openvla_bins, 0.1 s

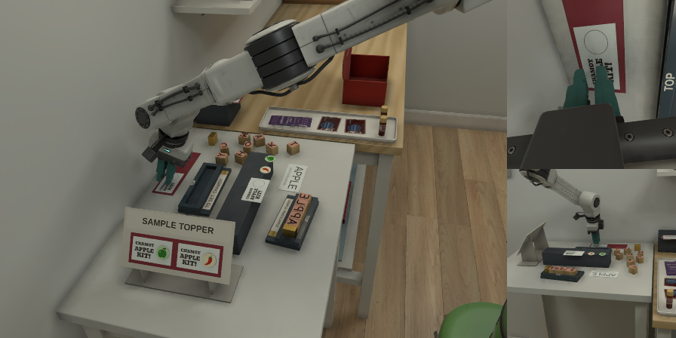R -220 19 1120, -26 72 65, 93 37 -4, 12. Base. Camera 700, -6 -80 -60

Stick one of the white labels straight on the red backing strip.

127 129 131 129 128 129 33 128 128 128
